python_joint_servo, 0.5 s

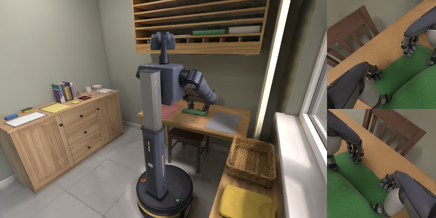R joints 49 11 -56 48 47 -47 15, 654 -64 60, -16 14 -98, 95 30 -11, 46, tips 15 17 124, 21 77 125, 4 78 124, -12 77 121, -28 80 110. L joints 57 18 -83 57 49 -41 50, 643 77 61, -13 -17 -98, -99 8 11, 45, tips 15 -17 125, 21 -77 125, 4 -77 124, -12 -77 121, -28 -79 109. Torso joints 763. Base. Camera -924 -710 788, 74 55 -39, 59 -81 -3
right.servo_j([0.847, 0.189, -0.980, 0.836, 0.828, -0.812, 0.257])
right.gripper.move(0.046)
right.move_thumb(0.015, 0.017, 0.124)
right.move_index(0.021, 0.077, 0.125)
right.move_middle(0.004, 0.078, 0.124)
right.move_ring(-0.012, 0.077, 0.121)
right.move_little(-0.028, 0.080, 0.110)
left.servo_j([0.994, 0.322, -1.447, 1.000, 0.850, -0.723, 0.871])
left.gripper.move(0.045)
left.move_thumb(0.015, -0.017, 0.125)
left.move_index(0.021, -0.077, 0.125)
left.move_middle(0.004, -0.077, 0.124)
left.move_ring(-0.012, -0.077, 0.121)
left.move_little(-0.028, -0.079, 0.109)
torso.move(0.763)
base.move(0.000, 0.000, 0.000)

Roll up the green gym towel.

right.servo_j([0.817, 0.224, -0.996, 0.915, 0.793, -0.789, 0.313])
right.gripper.move(0.052)
right.move_thumb(0.015, 0.020, 0.124)
right.move_index(0.021, 0.081, 0.125)
right.move_middle(0.005, 0.088, 0.125)
right.move_ring(-0.012, 0.081, 0.121)
right.move_little(-0.027, 0.081, 0.110)
left.servo_j([0.986, 0.349, -1.476, 1.065, 0.769, -0.707, 0.969])
left.gripper.move(0.055)
left.move_thumb(0.015, -0.017, 0.124)
left.move_index(0.021, -0.080, 0.125)
left.move_middle(0.005, -0.092, 0.124)
left.move_ring(-0.012, -0.087, 0.121)
left.move_little(-0.028, -0.080, 0.109)
torso.move(0.762)
